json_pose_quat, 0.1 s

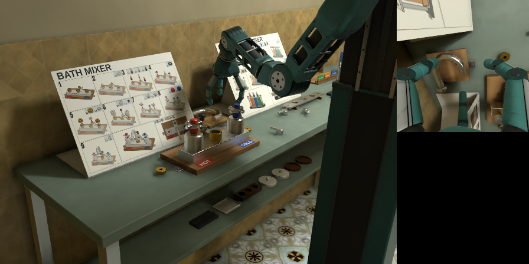R -65 -513 97, -1 -9 -100, 64 77 -7, 97, tips 0 -61 152, 47 27 153, -47 27 152. Base. Camera 985 364 526, -67 -64 -38, -69 72 1
{"arm": {"position": [-0.065, -0.513, 0.097], "rotation": [0.009, 0.338, 0.940, -0.043], "gripper": 0.097, "thumb": [0.000, -0.061, 0.152], "index": [0.047, 0.027, 0.153], "middle": [-0.047, 0.027, 0.152]}, "base": [0.000, 0.000, 0.000]}

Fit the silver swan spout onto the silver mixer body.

{"arm": {"position": [-0.086, -0.541, 0.078], "rotation": [0.010, 0.366, 0.928, -0.061], "gripper": 0.078, "thumb": [0.000, -0.053, 0.152], "index": [0.037, 0.021, 0.153], "middle": [-0.037, 0.021, 0.152]}}
